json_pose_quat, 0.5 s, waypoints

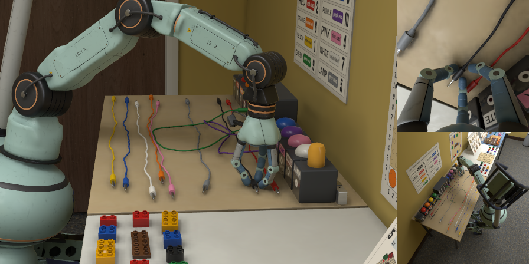R 343 -513 755, -3 2 -100, 97 -25 -4, 24, tips 0 -19 147, 18 10 147, -18 10 147. Base. Camera -372 -1710 1292, 41 86 -29, 90 -43 1
{"arm": {"position": [0.343, -0.513, 0.755], "rotation": [0.017, -0.791, -0.611, 0.008], "gripper": 0.024, "thumb": [0.000, -0.019, 0.147], "index": [0.018, 0.010, 0.147], "middle": [-0.018, 0.010, 0.147]}, "base": [0.000, 0.000, 0.000]}

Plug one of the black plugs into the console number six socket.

{"arm": {"position": [0.342, -0.512, 0.751], "rotation": [0.020, -0.791, -0.611, 0.008], "gripper": 0.015, "thumb": [0.000, -0.017, 0.146], "index": [0.010, 0.006, 0.147], "middle": [-0.016, 0.009, 0.147]}}
